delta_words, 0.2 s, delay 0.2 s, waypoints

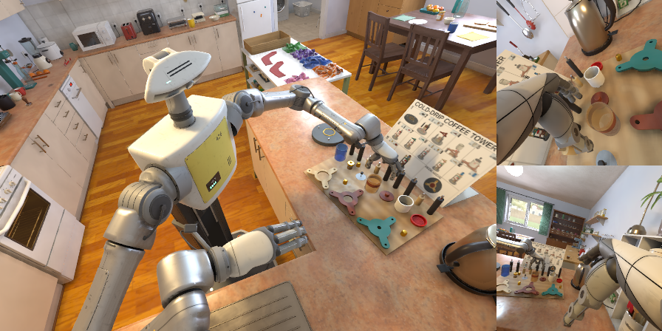R -1 511 258, 44 77 46, 85 -52 5, 104, tips 9 -10 133, 25 112 135, 7 113 135, -11 113 131. L 484 817 692, 0 100 0, -78 0 63, 86, tips 10 0 134, 26 -102 136, 6 -102 135, -11 -44 72. Base. Camera 927, -9 71 70, 99 13 0

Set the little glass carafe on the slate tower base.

R left 1 tipaway 0t500500500i500500500r500500500 L left 10 up 2 near 9 ccw 14 close 1t500500500i500500500m500500500r500500499 B500500499
